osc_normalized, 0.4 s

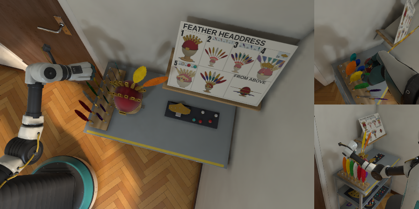R 619 -474 316, 22 1 -98, 29 -96 5, 12, tips 15 28 124, 15 66 125, 6 44 74, -10 40 66, -21 39 60. Base. Camera 207 -776 1171, 28 -2 -96, -2 -100 1

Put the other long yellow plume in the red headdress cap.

[0.003, 0.003, -0.033, 0.000, 0.000, 0.000, 0.76, 0.000, 0.000, 0.000, 0.000, 0.000, 0.000, 0.000, 0.000, 0.000, 0.000, 0.000, 0.000, 0.000, 0.000, 0.000, 0.000, 0.000, 0.000]
